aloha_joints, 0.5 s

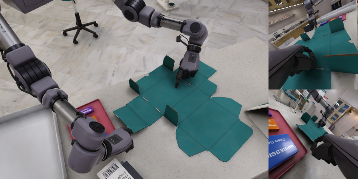R joints 44 7 47 51 -92 -94, 601 -198 784, 6 17 -98, -1 99 16, 0, tips 33 78 95, 26 108 122, 5 41 64, -11 37 59, -27 36 55. L joints 38 12 53 54 -87 -72, 581 246 761, -10 -17 -98, -39 91 -12, 0, tips 32 -78 94, 26 -109 121, 5 -40 64, -11 -37 59, -27 -36 55. Torso joints 430. Base. Camera 884 -402 1487, -45 48 -75, 77 64 -6
[0.656, 0.206, 0.927, 0.938, -1.514, -1.254, 0.00, 0.032, -0.078, 0.094, 0.026, -0.109, 0.121, 0.005, -0.040, 0.064, -0.011, -0.037, 0.059, -0.027, -0.036, 0.055, 0.766, 0.114, 0.824, 0.897, -1.603, -1.646, 0.00, 0.033, 0.078, 0.095, 0.026, 0.108, 0.122, 0.005, 0.041, 0.064, -0.011, 0.037, 0.059, -0.027, 0.036, 0.055, 0.430, 0.000, 0.000, 0.000]

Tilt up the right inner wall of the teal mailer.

[0.648, 0.197, 0.931, 0.893, -1.514, -1.246, 0.00, 0.033, -0.078, 0.095, 0.025, -0.098, 0.125, 0.005, -0.040, 0.065, -0.011, -0.037, 0.059, -0.026, -0.035, 0.055, 0.745, 0.097, 0.903, 0.890, -1.627, -1.590, 0.00, 0.033, 0.078, 0.094, 0.027, 0.122, 0.116, 0.005, 0.041, 0.064, -0.011, 0.037, 0.059, -0.026, 0.035, 0.055, 0.429, 0.000, 0.000, 0.000]
